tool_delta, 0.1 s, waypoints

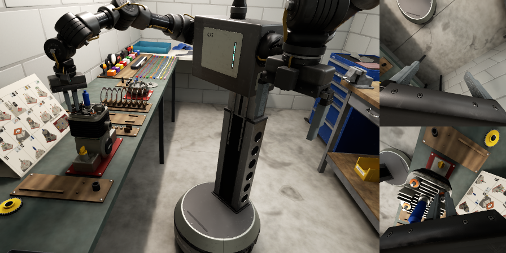R -409 377 786, 0 100 0, -81 0 -59, 12. L 202 216 427, 0 100 0, 63 0 -78, 110. Base. Camera 1442, 2 49 87, 100 -5 0

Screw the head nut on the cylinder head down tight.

R500500500500500539488 L500500500 B500500500
